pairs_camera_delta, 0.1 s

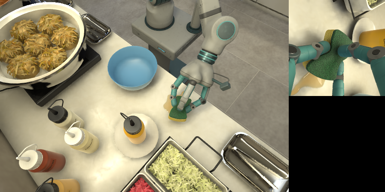R 136 41 623, -36 86 35, -93 -29 -23, 24, tips 0 -25 179, 11 6 173, -22 17 178. Camera 658, -5 -42 -90

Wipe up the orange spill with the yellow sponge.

position x=-2 y=+0 z=+4 rotation rx=-1.0 ry=+0.6 rz=+2.0 grip=-16 thumb thumb_x=+0 thumb_y=+9 thumb_z=-4 index index_x=-2 index_y=-1 index_z=-1 middle middle_x=+9 middle_y=-10 middle_z=-5
